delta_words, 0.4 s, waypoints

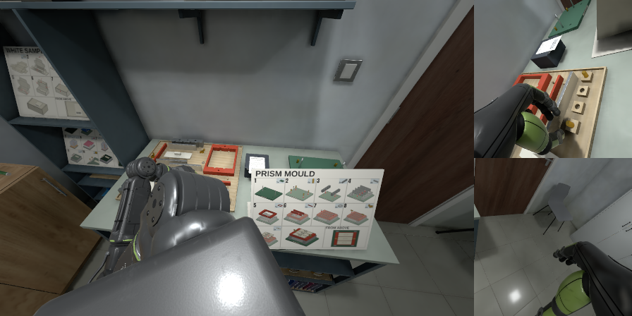R 438 221 -302, 0 100 0, 91 -1 42, 96, tips 15 -12 123, 21 106 124, 4 106 125, -13 107 122, -28 104 102. L -187 539 392, 6 100 5, -77 8 -63, 22, tips 15 -29 124, 23 -65 125, 6 -65 125, -10 -40 66, -21 -39 60. Base. Head 66 43. Camera 1432, 0 68 73, 100 0 0

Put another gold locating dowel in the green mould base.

R right 1 L left 3 down 18 near 1 tipaway 0 open 1i500500500r500500500l500500500
